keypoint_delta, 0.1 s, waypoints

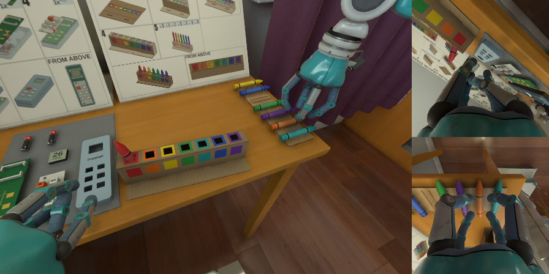R 217 264 333, -14 99 -6, -40 -11 -91, 37, tips 0 -25 123, 25 0 123, 0 25 123, -25 0 123. L -179 241 97, -9 56 83, 6 83 -55, 0, tips 0 -22 111, 18 0 130, 0 -25 130, -17 0 131. Base. Head -20 47. Camera 314, 0 73 68, 100 0 0

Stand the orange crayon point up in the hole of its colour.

R500501499499499496503500504i500500500m500500500r500500500 L501501499499499501499499501t500498498i501500500m500504500r500500500 B500500500
